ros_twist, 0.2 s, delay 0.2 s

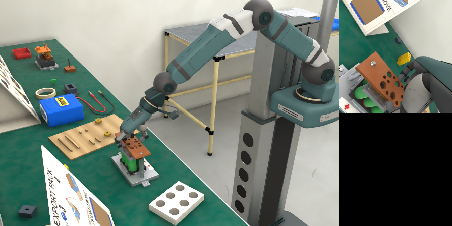R -129 -657 96, -18 0 -98, -5 -100 1, 32, tips 15 15 111, 15 79 111, 7 45 63. Base. Camera 791 -1124 776, -73 49 -48, 55 83 1

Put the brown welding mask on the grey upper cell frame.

twist: {linear: {x: 0.000, y: 0.001, z: -0.005}, angular: {x: 0.00, y: 0.00, z: 0.00}}
gripper: {position: 0.016}
thumb: {thumb_x: 0.000, thumb_y: 0.000, thumb_z: 0.000}
index: {index_x: 0.000, index_y: 0.000, index_z: 0.000}
middle: {middle_x: 0.000, middle_y: 0.000, middle_z: 0.000}
cmd_vel: {linear: {x: 0.000, y: 0.000}, angular: {z: 0.00}}
